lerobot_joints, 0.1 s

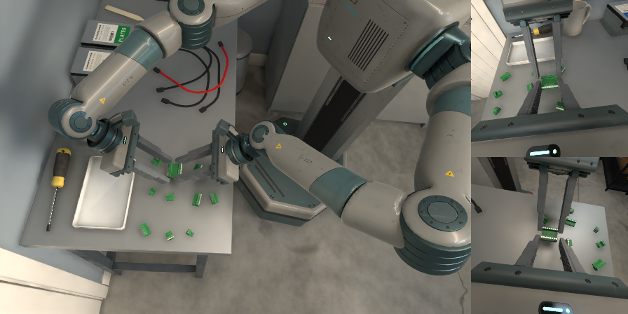R joints 86 0 -99 22 -51 103 -121, 696 -14 47, -50 37 -79, 58 81 1, 48. L joints 99 29 -119 118 29 -47 87, 662 8 49, 62 -43 -66, -57 -82 0, 40. Torso joints 659. Camera 813 316 784, -35 -32 -88, -82 57 12
{"right_j1.pos": 86.2, "right_j2.pos": -0.2, "right_j3.pos": -98.9, "right_j4.pos": 22.1, "right_j5.pos": -50.6, "right_j6.pos": 102.9, "right_j7.pos": -120.6, "right_grip.pos": 38, "left_j1.pos": 98.9, "left_j2.pos": 28.7, "left_j3.pos": -118.8, "left_j4.pos": 118.3, "left_j5.pos": 28.9, "left_j6.pos": -47.3, "left_j7.pos": 87.5, "left_grip.pos": 31, "t1.pos": 658.6}

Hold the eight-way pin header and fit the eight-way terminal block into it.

{"right_j1.pos": 88.1, "right_j2.pos": 3.0, "right_j3.pos": -99.4, "right_j4.pos": 30.8, "right_j5.pos": -51.5, "right_j6.pos": 98.9, "right_j7.pos": -116.4, "right_grip.pos": 38, "left_j1.pos": 98.9, "left_j2.pos": 28.7, "left_j3.pos": -118.8, "left_j4.pos": 118.3, "left_j5.pos": 28.9, "left_j6.pos": -47.3, "left_j7.pos": 87.5, "left_grip.pos": 0, "t1.pos": 658.7}
